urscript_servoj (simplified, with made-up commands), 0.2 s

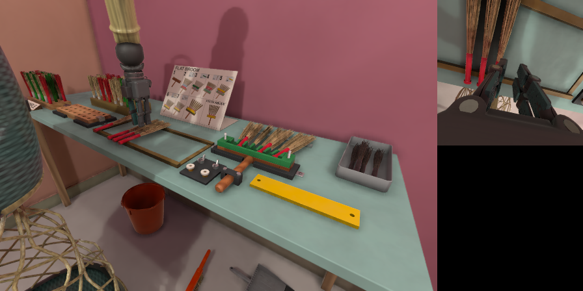R joints 149 -5 32 130 -33 -24 50, 495 19 92, 0 -1 -100, 19 -98 1, 23. Torso joints 618. Base. Camera 175 -690 355, 65 62 -45, 70 -72 2
servoj([2.5935, -0.0848, 0.5522, 2.2704, -0.5726, -0.4230, 0.8661])
rq_move(203)
set_torso([0.618])
set_base([0.000, 0.000, 0.0000])

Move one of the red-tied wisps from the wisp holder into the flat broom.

servoj([2.5816, -0.1323, 0.5855, 2.2631, -0.5492, -0.3961, 0.8925])
set_base([0.000, 0.000, 0.0003])
